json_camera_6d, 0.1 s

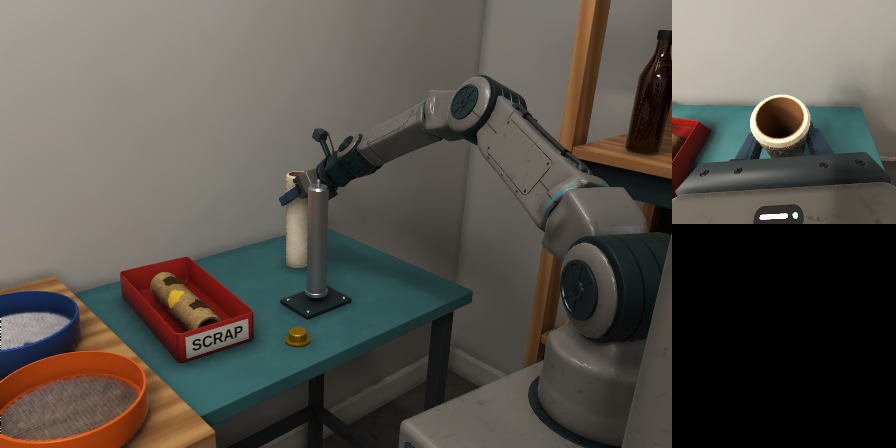R -94 -61 1413, -63 35 70, 66 -23 71, 54. Camera 603, 3 -94 -35
{"arm": {"position": [-0.094, -0.061, 1.413], "rotation": [-0.411, -0.908, 0.081, 0.659, -0.234, 0.714], "gripper": 0.054}}

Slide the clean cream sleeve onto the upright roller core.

{"arm": {"position": [-0.093, -0.080, 1.404], "rotation": [-0.411, -0.908, 0.083, 0.663, -0.234, 0.711], "gripper": 0.049}}
